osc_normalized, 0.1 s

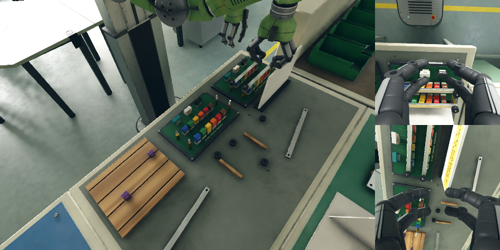R 580 35 1069, 1 0 -100, 98 21 1, 24, tips 18 -20 131, 18 20 130, -18 20 131, -18 -19 130. L 356 177 988, 1 0 -100, 0 100 0, 32, tips 18 24 147, 18 -24 147, -18 -24 147, -18 24 147. Base. Camera 777 -495 1492, -43 37 -82, 72 69 -7

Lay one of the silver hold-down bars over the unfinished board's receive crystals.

[0.008, -0.003, -0.005, 0.000, 0.000, 0.000, 0.61, 0.000, 0.000, 0.000, 0.000, 0.000, 0.000, 0.000, 0.000, 0.000, 0.000, 0.000, 0.000, 0.008, -0.002, -0.002, 0.000, 0.000, 0.000, 0.51, 0.000, 0.000, 0.000, 0.000, 0.000, 0.000, 0.000, 0.000, 0.000, 0.000, 0.000, 0.000, 0.120, -0.016, 0.000]
